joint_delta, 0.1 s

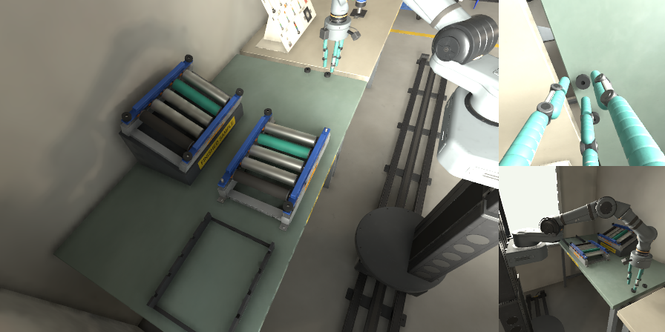R joints 32 4 63 67 -16 59 -78, 574 -359 63, -1 1 -100, -44 90 1, 41. Torso joints 865. Base. Camera 333 738 799, 34 -49 -80, -88 -46 -10

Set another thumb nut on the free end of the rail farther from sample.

R500499510501503480494500 B500500500
